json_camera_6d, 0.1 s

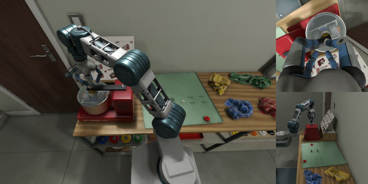R -264 -59 660, 0 61 79, -39 -73 57, 39, tips 0 -29 158, 28 0 158, 0 29 158, -29 0 158. Base. Camera 776, 0 -62 -79
{"arm": {"position": [-0.264, -0.059, 0.660], "rotation": [-0.921, 0.305, -0.241, -0.388, -0.728, 0.565], "gripper": 0.039, "thumb": [0.000, -0.029, 0.158], "index": [0.028, 0.000, 0.158], "middle": [0.000, 0.029, 0.158], "ring": [-0.029, 0.000, 0.158]}, "base": [0.000, 0.000, 0.000]}

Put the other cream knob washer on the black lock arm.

{"arm": {"position": [-0.221, -0.067, 0.656], "rotation": [-0.943, 0.260, -0.206, -0.332, -0.744, 0.579], "gripper": 0.039, "thumb": [0.000, -0.029, 0.158], "index": [0.028, 0.000, 0.158], "middle": [0.000, 0.029, 0.158], "ring": [-0.029, 0.000, 0.158]}, "base": [0.000, 0.000, 0.000]}
